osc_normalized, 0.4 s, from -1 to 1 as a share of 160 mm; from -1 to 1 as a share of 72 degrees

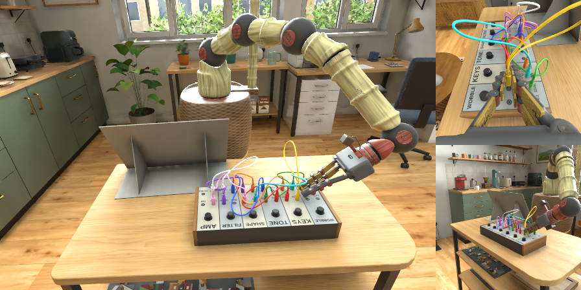R 633 260 99, -1 -81 -58, -100 1 0, 11. Base. Camera 1210 -7 576, -88 1 -48, 3 100 -4

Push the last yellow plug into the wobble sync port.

[0.002, 0.012, 0.004, 0.167, 0.002, -0.001, 0.89, 0.000, 0.000, 0.000]
